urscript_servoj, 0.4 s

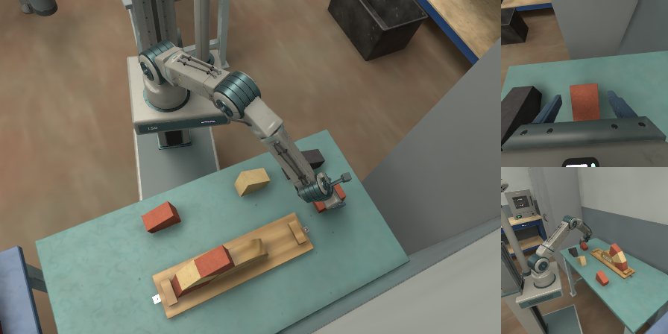R joints -31 56 11 76 44 41 80, 520 516 92, -15 62 -77, 97 24 0, 88. Torso joints 536. Base. Camera 895 12 1234, -40 18 -90, 20 97 11
servoj([-0.5341, 0.9819, 0.2001, 1.3283, 0.7672, 0.7093, 1.3922])
rq_move(51)
set_torso([0.536])
set_base([0.000, 0.000, 0.0000])

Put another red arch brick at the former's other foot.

servoj([-0.5487, 1.0812, 0.2231, 1.2815, 0.7831, 0.6514, 1.3520])
set_base([0.000, 0.000, 0.0001])
